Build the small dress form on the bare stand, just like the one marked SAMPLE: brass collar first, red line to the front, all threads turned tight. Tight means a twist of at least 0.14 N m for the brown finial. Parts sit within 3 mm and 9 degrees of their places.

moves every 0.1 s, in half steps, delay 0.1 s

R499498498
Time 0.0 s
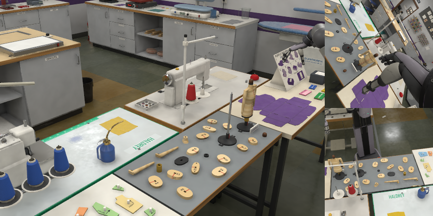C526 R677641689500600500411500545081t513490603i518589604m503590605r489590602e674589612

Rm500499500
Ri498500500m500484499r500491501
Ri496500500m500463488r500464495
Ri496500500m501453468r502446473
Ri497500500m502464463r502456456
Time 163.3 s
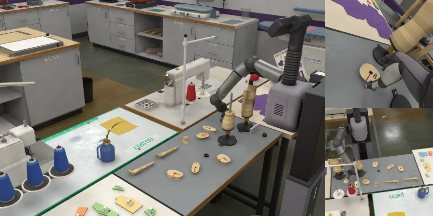C526 R603746720499598520600500507046t513499604i513579606m505537562r492534555e626647703

R501516497
R504532499502498499500t500503500i500497500
R504542499t500505501
R502540499t500504500i500498500
R502528499t500505500i500496500
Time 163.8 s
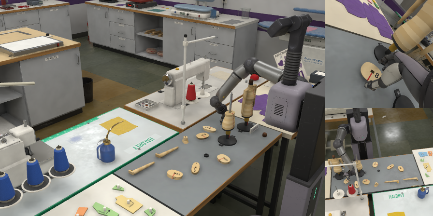C526 R603750720499598521600499508043t513501605i513577606m505537562r492534555e625650703

R501518497t500503500
R499508498501500502500t500503500i500496500
Rt500503500i500496500
Ri500496500
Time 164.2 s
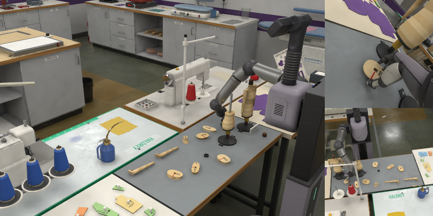C526 R603754720499598521600500508036t513506605i513573606m505537562r492534555e624653702

R501498497t500503500i500496500
Rt500503500i500496500
Rt500502500i500498500
Rt501509499i501491499m500500498r500500498
Rt501516498i501485498m500500497
Rt501517498i501484498r500500497
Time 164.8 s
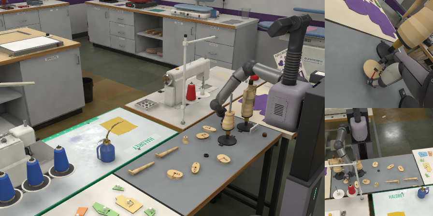C526 R603754720498598521600500508031t513509604i513569605m505537561r492534555e624653702

Rt501518497i501482497m500500497
R499494498r500500498
R497474499500496500500i502481497m500500497r500500498
R492448496498490501500r500500498e505454496
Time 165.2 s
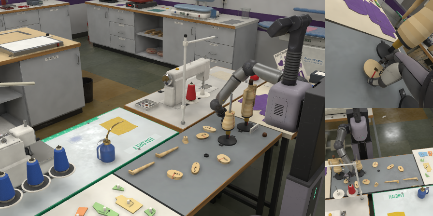C526 R603754720498598521600500508029t513511604i513569605m505537558r492534552e625653702

R483420496497478499500
R474400493497466499500m500500498r500500498
R469392492497456499500
R465390492497452499500
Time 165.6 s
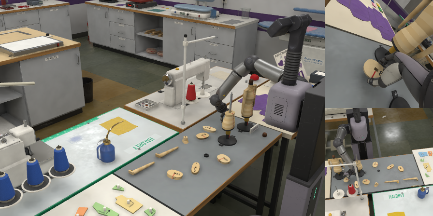C526 R600742720496598519598500520029t513511604i513569605m505537555r492534550e626641701

R466392494497450499500m500500498r500501498
R466390494497450497500
R467390491497448499500
R469388490499448498500
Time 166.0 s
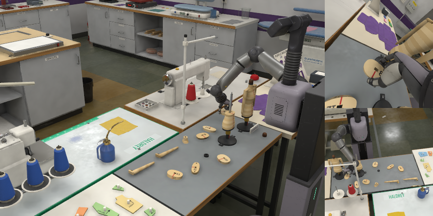C526 R595725719491598516589500546029t513511604i513568605m505537553r492535548e631629698

R469386492499448498500m500501499r499501499
R469386492499450498500
R469386492499450498500
R469388490500450500500
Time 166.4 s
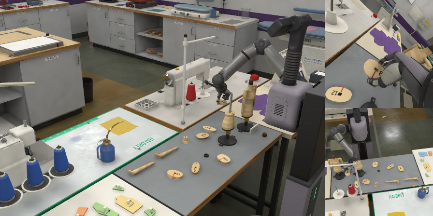C526 R590708718488599512572500569030t513511604i513569605m505538552r491536547e638618695

R471386490502448499500
R471386490502448499500
R471386490502448499500
R471388490501450502500
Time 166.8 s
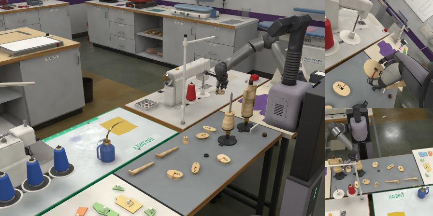C526 R585692717486599509554500584030t513511604i513569605m505538552r491536547e644612693

R473390491501450502500
R475392490501450504500
R475394490501448504500
R475394490501448504500
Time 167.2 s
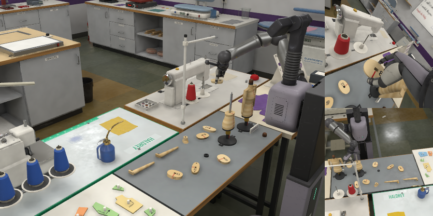C526 R581675716483598505529500596030t513511604i513568605m505538552r491536547e653607692

R475396490501450504500
R475398490501454504500
R478408491501466504500
R482426492501478504500
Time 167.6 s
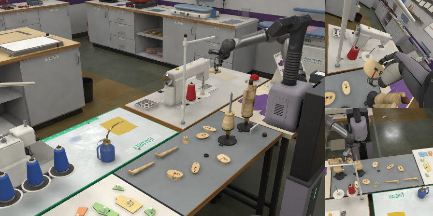C526 R577659714480598500502500600030t513511604i513569605m505538552r491536547e661606692

R489452493501488502500
hold
hold
hold
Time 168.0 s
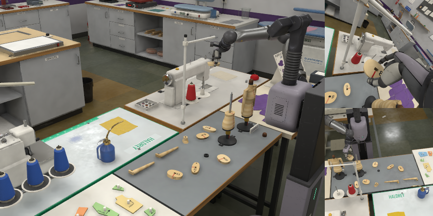C526 R575650714479598499492500600030t513511604i513569605m505538552r491536547e662605692

hold
B500501499
R499498496 B496506494
B489517485
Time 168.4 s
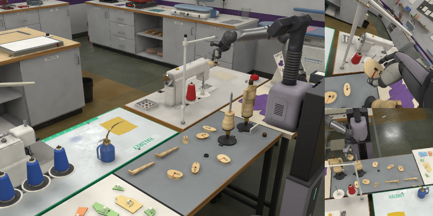C526 R575650714479598499492500600030t513511604i513569605m505538552r491536547e662605692

R499496492500500500500 B481529474
B474540464
B470547458
B468551455
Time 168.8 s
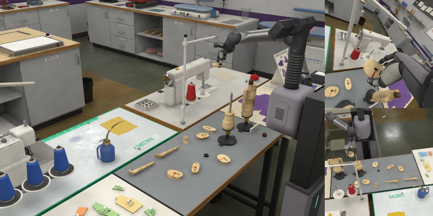C526 R583649702479598501502500600030t513511604i513569605m505538552r491536547e667605671

B468551454
B470548456
B474541462
B480532471
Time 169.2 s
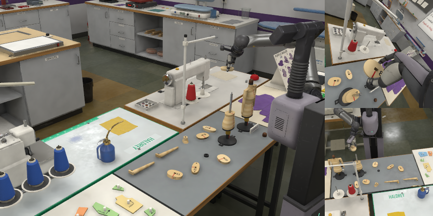C526 R590649688479598503513500599030t513511604i513569605m505538552r491536547e671605651

B487521481
hold
hold
hold
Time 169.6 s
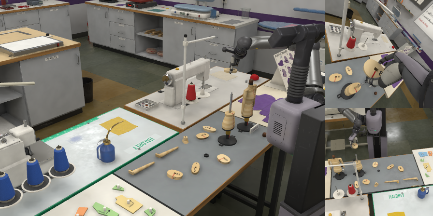C526 R592649682480598504518499598030t513511604i513568605m505538552r491536547e671605639

hold
hold
hold
hold
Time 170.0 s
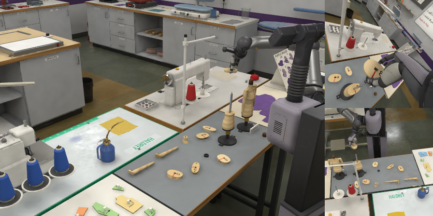C526 R593649683479598504518500598030t513511604i513568605m505538552r491536547e671605639

hold
R501508497500490500500
R500516496500480500500
R502526495500468500500
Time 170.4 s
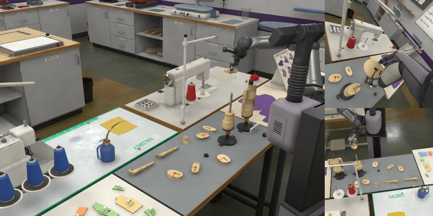C526 R593650683479598503514500599030t513511604i513569605m505538552r491536547e673606640

R503530497499460498500
R506534498501454497500
R505536496501452497500
R505538496500450500500
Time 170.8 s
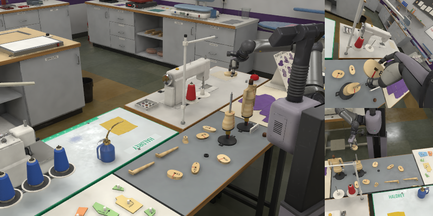C526 R593655683480598499494500600030t513511604i513569605m505538552r491536547e677609642

R504538494500450500500
R504538494501448502500
R506540493500448500500
R506542493500448500500
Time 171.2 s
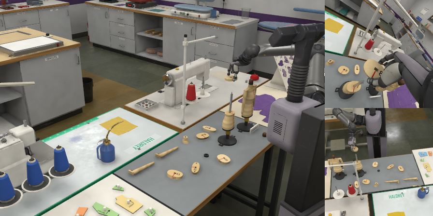C526 R594661682481598493467500595030t513511604i513569605m505538552r491536547e684615646

R505542492500450500500
R505542492499450503500
R505540492499452503500
R506536493499456503500
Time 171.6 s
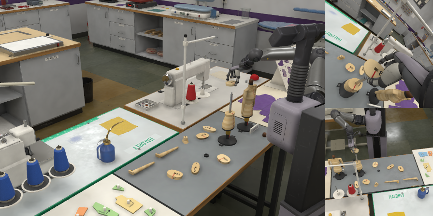C526 R595668681483598488443500582030t513511604i513569605m505538552r491536547e690622649

R506532493500462500500
R502528495500472500500
R502524495500482500500
R500520496500490500500
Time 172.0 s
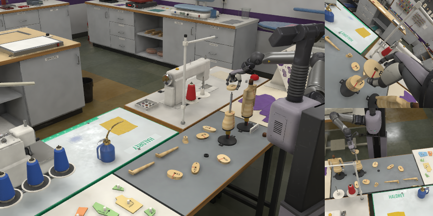C526 R596673680486598485428500569030t513511604i513569605m505538552r491536547e693628652

R500514496
R499510498
R499504498
hold
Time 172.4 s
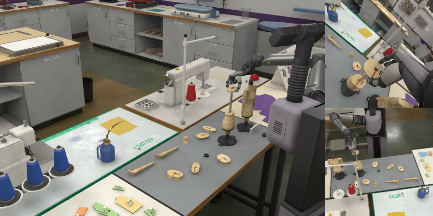C526 R597676680486598484425500567030t513511604i513569605m505538552r491536547e693629653

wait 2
R499502496502500499500
R498508494504500500500
R496512495
R497514497504500500500
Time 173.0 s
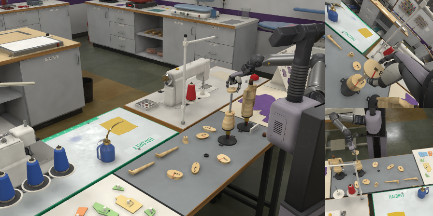C526 R597676680486598485426500567030t513511604i513569605m505538552r491536547e693629653

R499514496
R499514498
R499514498
R499516498
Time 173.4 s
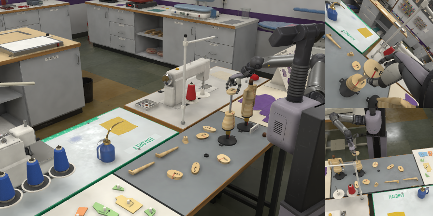C526 R596679680486598486426498567030t513511604i513569605m505538552r491536547e693630653

R499516498
R499516498
R499514498
R497512499
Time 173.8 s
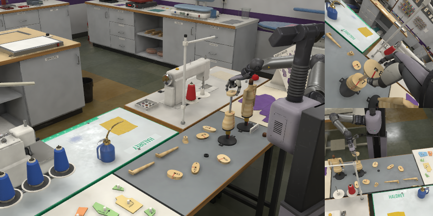C526 R597682680486598487426498567030t513511604i513568605m505538552r491536547e693630653

hold
hold
hold
hold
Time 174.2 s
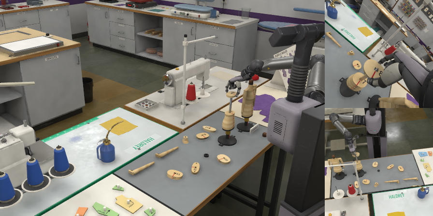C526 R597683680486598487426498567030t513510604i513568605m505538552r491536547e693631653

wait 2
R499500498495500504500
R500500500490500508500
R501508502482500515500
R503516503476500522500
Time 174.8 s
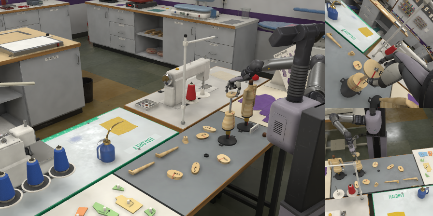C526 R597683680484597484426499567030t513510604i513568605m505538552r491536547e694632654

R503532503473500525500
R503550503473500525500
R503574501479500518500
R501594502
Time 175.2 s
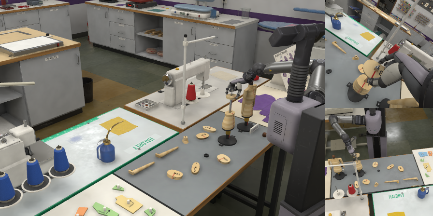C526 R597688680471591470426498567030t513510604i513568605m505538552r491536547e698640655

R500598500
R499592498
R499574498
R499556498t501514499i500486498
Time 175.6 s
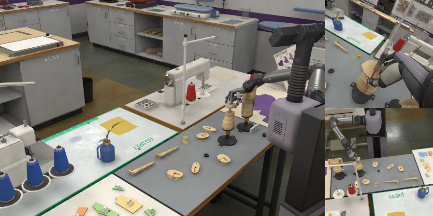C526 R597701680469589467426499567030t513510604i514568605m505538552r491536547e697644657

R499534498t500505500i500495500
R499518498t500499500i500501500
Rt500498500i501502500
Rt500497500i500503500
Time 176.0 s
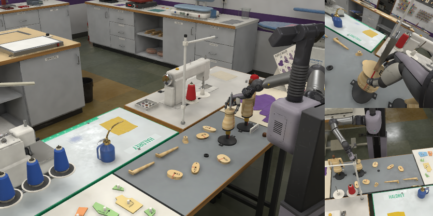C526 R597708680468589467426498567032t513509604i513569606m505538552r491536547e695645658

R499500498t500496500i500504500
Rt500493500i500507500m500499504r500499504
Ri500506500m500498506
Rm500499507r500500505
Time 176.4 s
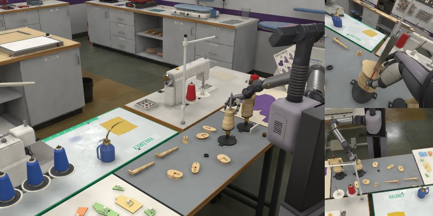C526 R597709680468589467426498567038t513505604i513574606m505538553r491536547e695645658

Ri499501500m500500505r501499505
Rm500500504
R500496500t500496500i499504500m500500503r500499503
R504480509503500497500t500496500
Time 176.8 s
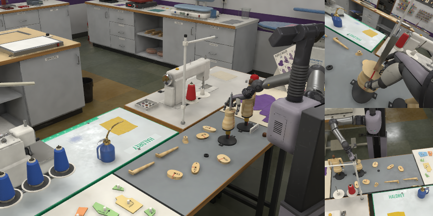C526 R597709680468589467426498567044t513500604i513578606m505536561r492534554e695645658

R506462521508502493500
R498448535516504485500i500501500r500500501
R485446546524506478500
R463458555528508472500
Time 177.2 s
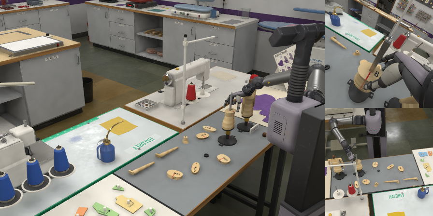C526 R598704684472592472426499568050t512497604i512582605m505536562r491534555e694642657

R439474559531512469500
R416494559532514467500
R398512553532518467500
R391532534530520467500
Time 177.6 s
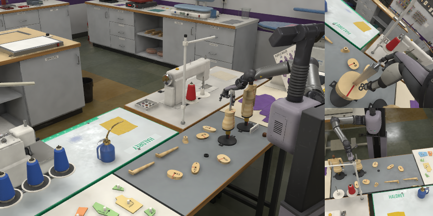C526 R589700694487598488430500572050t513497604i512582605m505536562r491534556e675633660

R392550513529524468500
R401572488527526469500
R411592474526526471500
R426610464522526474500
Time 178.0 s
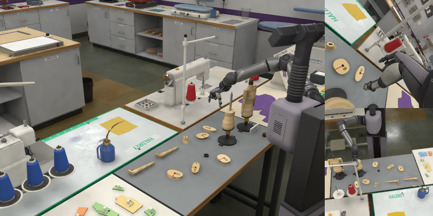C526 R574709697505600502440501580050t513497604i512582606m505536562r491534556e648633658

R441622462518524478500
R454628464513522482500
R462628467510520486500
R471616474507516489500
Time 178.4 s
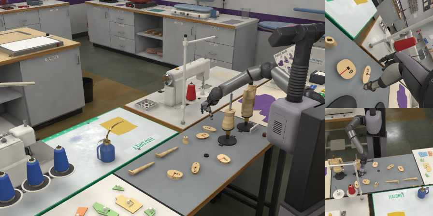C526 R565725693517598509450500587050t513497604i512582606m505536562r491534556e633642654

R480598480505510492500
R488572485
R494550489502504499500
R498530494
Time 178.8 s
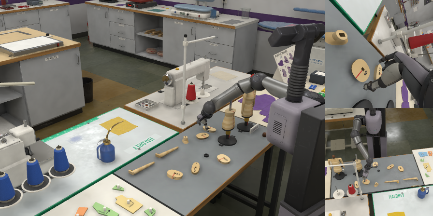C526 R562742690523597511456501590050t513497604i512582606m505536562r491534556e623655650

R499518496
hold
hold
hold
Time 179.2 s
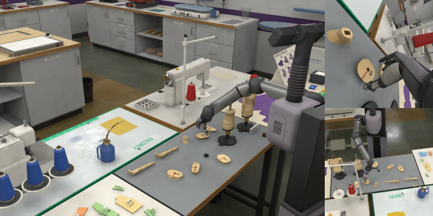C526 R561746690523597511457500590050t513497604i512582606m505536562r491534556e621659649

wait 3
R502498499
hold
hold
R500516500
R500532500501498497500t500503500i500497500
R500544500t500505501i500496501
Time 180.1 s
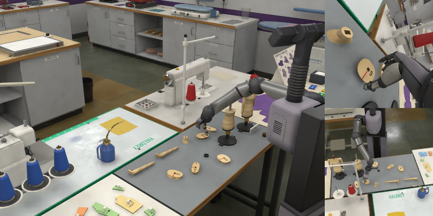C526 R561747690523597511457500590050t513497604i512582606m505536562r491534556e621659649

R500540500t500504500i500498500
R499530498t500505500i500497500
R499518498i500498499
R499506498501500502500t500504500i500498500
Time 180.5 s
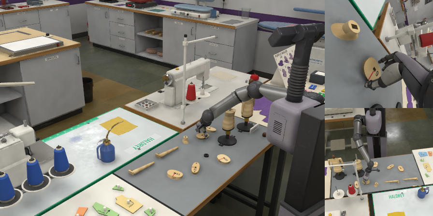C526 R561753690524596511457501590043t513502605i512578606m505536562r491534556e620665648

Rt500504500i500497500
Rt500504500i500496500
hold
Rt500501500i501500500
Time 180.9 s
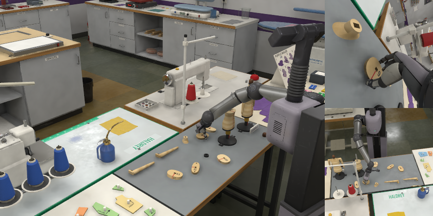C526 R561754690523597511457500590037t513506605i512574605m505536562r491534556e620665648

Rt500507500i500494500m500500499r500500499
Rt501513499i501487500m500500497r500500497
Rt501515499i501485500
Rt501516498i501483499m500500497
